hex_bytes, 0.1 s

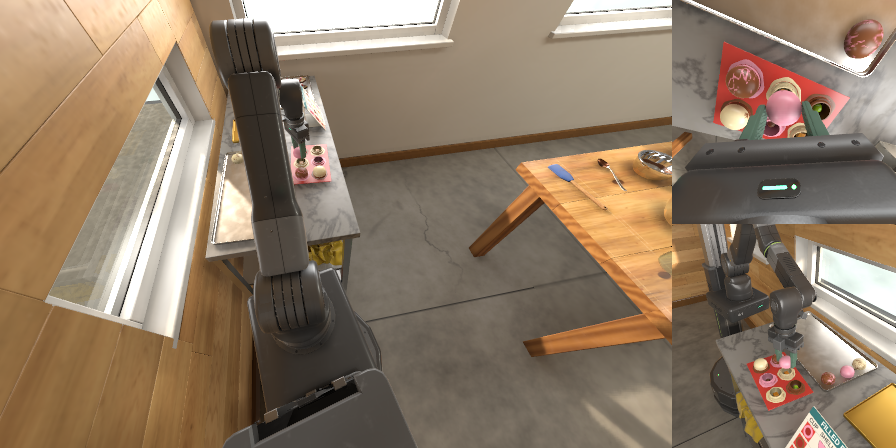R -145 609 768, 0 100 0, -56 0 83, 50. Base. Camera 692, 0 83 56, 100 0 0

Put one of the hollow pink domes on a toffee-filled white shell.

8007FF83F800800800906800800800
